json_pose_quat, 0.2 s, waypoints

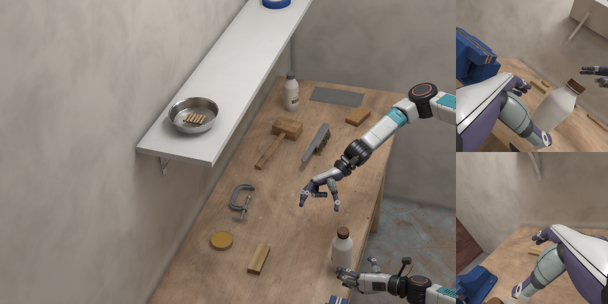R 539 -406 234, 49 62 -61, 80 -60 3, 93, tips 15 -10 122, 24 104 119, 6 105 123, -9 32 78, -19 32 71. L 504 -228 101, -3 -96 -29, -100 5 -3, 93, tips 15 10 122, 22 -104 119, 4 -105 123, -13 -106 119, -28 -101 98. Camera 1259 799 1661, -25 -72 -64, -92 40 -8
{"right": {"position": [0.539, -0.406, 0.234], "rotation": [0.185, -0.802, -0.404, -0.399], "gripper": 0.093, "thumb": [0.015, -0.010, 0.122], "index": [0.024, 0.104, 0.119], "middle": [0.006, 0.105, 0.123], "ring": [-0.009, 0.032, 0.078], "little": [-0.019, 0.032, 0.071]}, "left": {"position": [0.504, -0.228, 0.101], "rotation": [0.422, 0.547, -0.587, 0.423], "gripper": 0.093, "thumb": [0.015, 0.010, 0.122], "index": [0.022, -0.104, 0.119], "middle": [0.004, -0.105, 0.123], "ring": [-0.013, -0.106, 0.119], "little": [-0.028, -0.101, 0.098]}}

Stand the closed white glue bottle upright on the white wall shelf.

{"right": {"position": [0.521, -0.415, 0.212], "rotation": [0.187, -0.774, -0.375, -0.475], "little": [-0.018, 0.032, 0.070]}, "left": {"position": [0.486, -0.195, 0.119], "rotation": [0.424, 0.544, -0.586, 0.425], "thumb": [0.015, 0.009, 0.121], "ring": [-0.013, -0.105, 0.120], "little": [-0.028, -0.101, 0.099]}}
